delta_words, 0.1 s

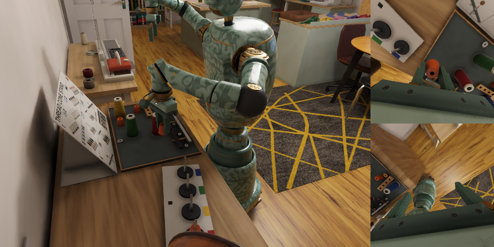R -175 371 1473, 0 100 0, 8 0 100, 110. L -75 514 767, -1 100 0, -63 -1 77, 33. Base. Camera 666, 0 54 84, 100 -1 0

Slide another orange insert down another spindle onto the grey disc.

R right 0 tipaway 0 L right 19 down 1 near 50 tipaway 0 close 10 B500500500
